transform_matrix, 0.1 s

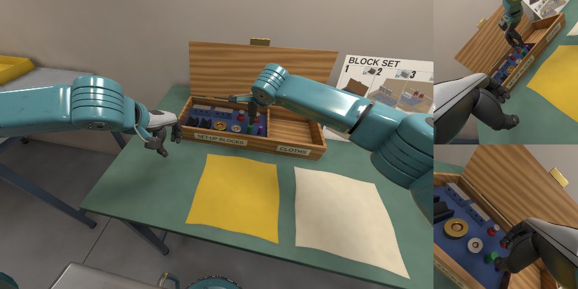R 649 -5 101, 4 1 -100, 100 5 4, 30, tips 15 24 124, 21 69 125, 4 70 125. L 427 206 144, 0 0 -100, -98 18 0, 40, tips 15 -19 124, 21 -74 125, 4 -74 126. Base. Head 12 48. Camera 148 17 493, 66 14 -74, 21 -98 0
right matrix: -0.054 0.998 0.036 0.649 0.999 0.054 0.009 -0.005 0.007 0.037 -0.999 0.101; gripper: 0.030; thumb: 0.015 0.024 0.124; index: 0.021 0.069 0.125; middle: 0.004 0.070 0.125
left matrix: -0.183 -0.983 0.000 0.427 -0.983 0.183 0.001 0.206 -0.001 0.000 -1.000 0.144; gripper: 0.040; thumb: 0.015 -0.019 0.124; index: 0.021 -0.074 0.125; middle: 0.004 -0.074 0.126
base: 0.000 0.000 0.000
head: 0.211 0.836

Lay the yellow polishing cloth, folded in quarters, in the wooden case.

right matrix: -0.054 0.998 0.036 0.648 0.999 0.054 0.009 -0.006 0.007 0.036 -0.999 0.103; gripper: 0.033; thumb: 0.015 0.021 0.124; index: 0.021 0.072 0.125; middle: 0.004 0.073 0.125
left matrix: -0.183 -0.983 0.000 0.427 -0.983 0.183 0.001 0.205 -0.001 0.000 -1.000 0.143; gripper: 0.041; thumb: 0.015 -0.018 0.124; index: 0.021 -0.075 0.125; middle: 0.004 -0.076 0.126
